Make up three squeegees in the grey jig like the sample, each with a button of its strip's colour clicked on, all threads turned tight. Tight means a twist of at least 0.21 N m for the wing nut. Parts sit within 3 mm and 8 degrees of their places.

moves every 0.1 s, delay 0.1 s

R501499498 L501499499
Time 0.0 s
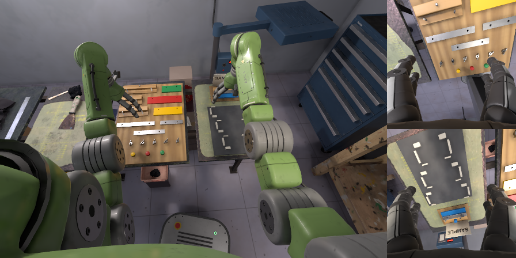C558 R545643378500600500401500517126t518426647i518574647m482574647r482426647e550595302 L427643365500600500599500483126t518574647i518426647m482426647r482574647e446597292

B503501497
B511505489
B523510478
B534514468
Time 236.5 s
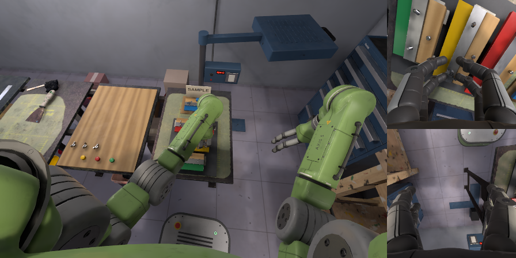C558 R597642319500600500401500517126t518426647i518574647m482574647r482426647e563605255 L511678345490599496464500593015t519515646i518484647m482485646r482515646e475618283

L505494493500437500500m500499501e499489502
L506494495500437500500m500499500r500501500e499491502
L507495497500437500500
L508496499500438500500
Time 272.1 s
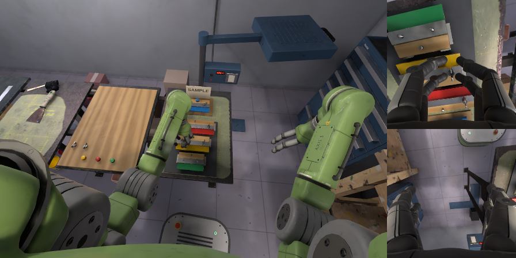C558 R597642319500600500401500517126t518426647i518574647m482574647r482426647e563605255 L489676345498599490402500520015t518516647i518484647m482485646r482515647e465620279

L507496501500438500500
L506497503500438500500
L506499505500437500500
L504500506501437500500e498497496
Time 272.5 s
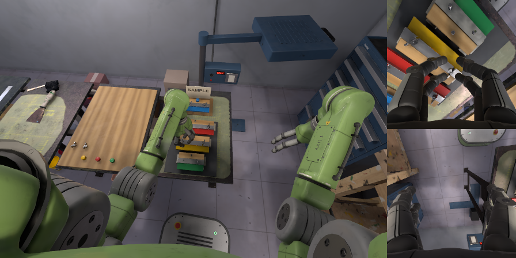C558 R597642319500600500401500517126t518426647i518574647m482574647r482426647e563605255 L492675346506599492423499436015t518516647i518484647m482485646r482515647e464616278

L503499507501437500500e498499495
L501499507501438499500
L499499508501438499500
L496500507500437500500
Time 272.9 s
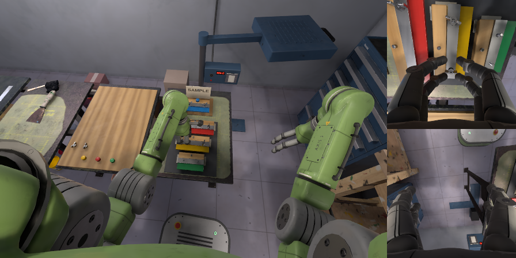C558 R597643319500600500401500517126t518426647i518574647m482574647r482426647e563605255 L494675350510599500502500400015t518516647i518484647m482485646r482515647e464614276

L496499506500442500500
L497500503500462500500
hold
hold
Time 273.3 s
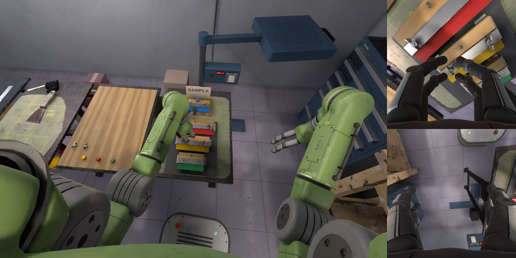C558 R597643319500600500401500517126t518426647i518574647m482574647r482426647e563605255 L493675352507599507571500430015t518516647i518484647m482485646r482515647e463612275

hold
L499507499
L500514499500504500500
L501512496500525500500
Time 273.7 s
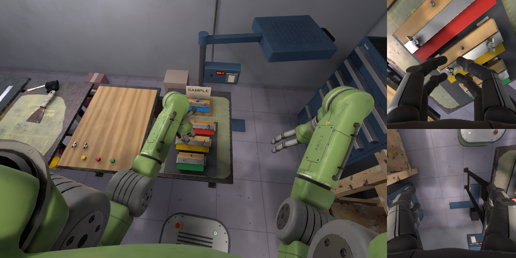C558 R597643319500600500401500517126t518426647i518574647m482574647r482426647e563605255 L493676353507599507572500431015t518516647i518484647m482485646r482515647e463612275

L503504493500548500500
L503500491500560500500
L501500491500562500500e501507504
L499500491500563499500e501508505
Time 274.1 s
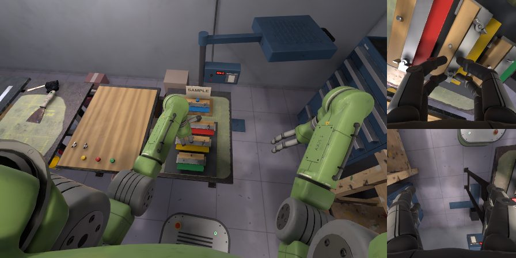C558 R597643319500600500401500517126t518426647i518574647m482574647r482426647e563605255 L494679350510600502525500403015t518516647i518484647m482485646r482515647e463615275

Re501500501 L497500491500563499500e501507505
L496499492500563500500e502504506
Re500499501 L494500493500562500500e502505506
L493500494500563500500e503505506
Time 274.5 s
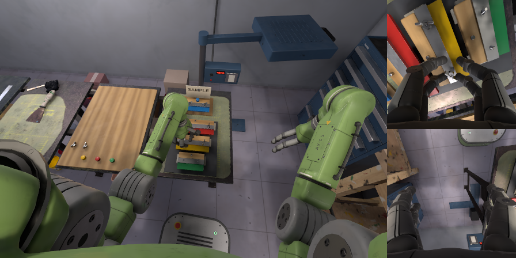C558 R597642319500600500401500517126t518426647i518574647m482574647r482426647e563605255 L493679347508599494440500420015t518516647i518484647m482484646r482516647e464617277

Re500499501 L492499496500563500500e503507505
L492499498500563501500m500500501
L492499499500562500500
L492499501500563500500
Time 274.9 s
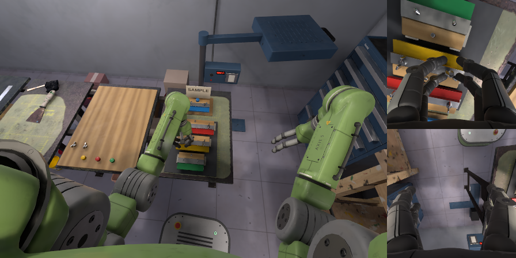C558 R597642319500600500401500517126t518426647i518574647m482574647r482426647e563605255 L490679345500599490400500497015t518516647i518484647m482484647r482516647e465620278

L492500503500563500500m500500499
L493500505500563500500
L495499505500554501500
L499497500500513500500r500498499
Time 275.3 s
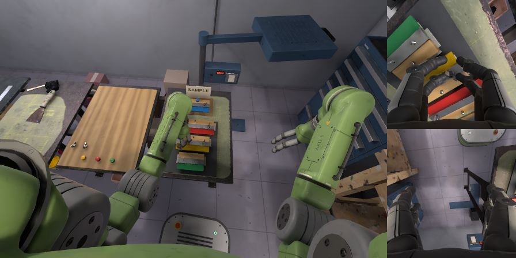C558 R597642319500600500401500517126t518426647i518574647m482574647r482426647e563605255 L486679347492599493436500577015t518516647i518484647m482484647r482516647e465624279

L503495495500467500500m500501500
L505493493500443500500
L506493494500438500500e499489502
L507494496500437500500r500501500
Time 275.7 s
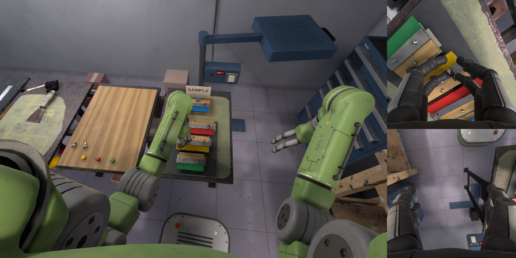C558 R597642319500600500401500517126t518426647i518574647m482574647r482426647e563605255 L487677346494599492420500561015t518516647i518484647m482484647r482515646e465621279

L508495498500437500500
L508495500500437500500
L507495502500437500500
L506497503500437500500
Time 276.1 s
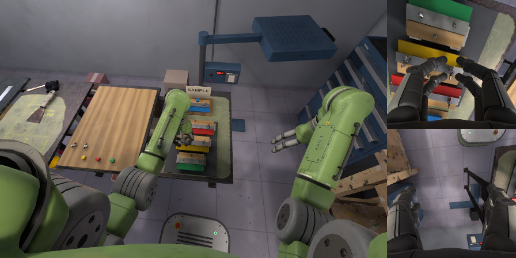C558 R597642319500600500401500517126t518426647i518574647m482574647r482426647e563605255 L491676345502599490403500476015t518516647i518484647m482485647r482516646e465617278

L505499505500438500500
L504500506500438500500
L503500507501438500500e498498495
L501499507501437500500e498499494
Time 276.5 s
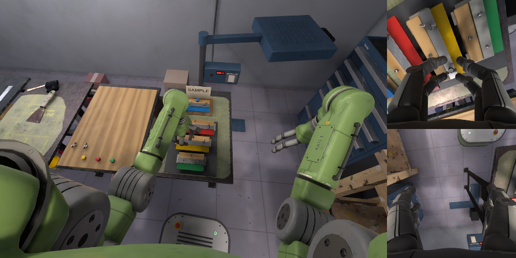C558 R597642319500600500401500517126t518426647i518574647m482574647r482426647e563605255 L493675348509599495459499409015t518516647i518484647m482485647r482516646e464614277

L499499507501437499500e499499495
L497499507500438499500
L496500506500442500500
L497499503500462500500
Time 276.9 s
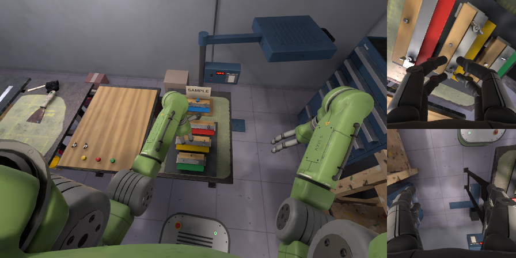C558 R597643319500600500401500517126t518426647i518574647m482574647r482426647e563605255 L493676351509599504546500411015t518516647i518484647m482485647r482516646e463613275

L499500500501485500500
L499499500
hold
L499501499
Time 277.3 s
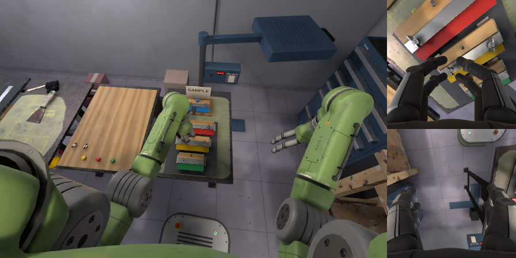C558 R597643319500600500401500517126t518426647i518574647m482574647r482426647e563605255 L493676353507599508573500431015t518516647i518484647m482485647r482516646e463612274

L500508499
L500514499500504500500
L502511496500525500500
L503504494500548500500
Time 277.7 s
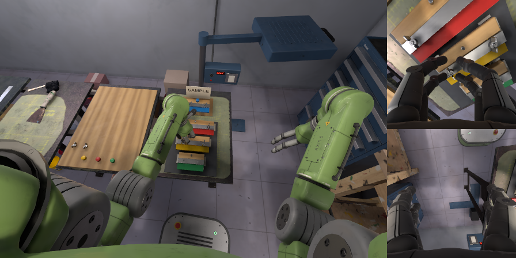C558 R597643319500600500401500517126t518426647i518574647m482574647r482426647e563605255 L493679353507599507571500430015t518516647i518484647m482485647r482516646e463613275

L503500492500560500500
L501500491500562500500
L499500490500562500500
L497499491500562500500r500499501
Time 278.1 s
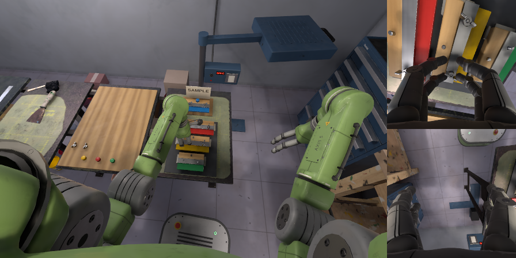C558 R597643319500600500401500517126t518426647i518574647m482574647r482426647e563605255 L494680350510599500502500400015t518516647i518484647m482484647r482516646e463615276

L495499492500563500500
L494499493500563500500e502507506
L493500494499563500500r500498500e503508506
Re501500501 L492500496499562500500r500498499e503509505
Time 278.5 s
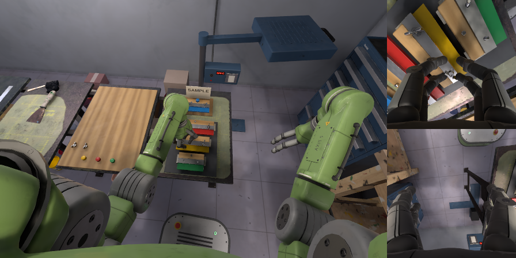C558 R597643319500600500401500517126t518426647i518574647m482574647r482426647e563605255 L492679346507599493423500436015t518516647i518484647m482484647r482517647e464617277

L492499498500562500500r500498499
L492500499500562500500
L492500501500563500500m500501500
L492499503500562500500
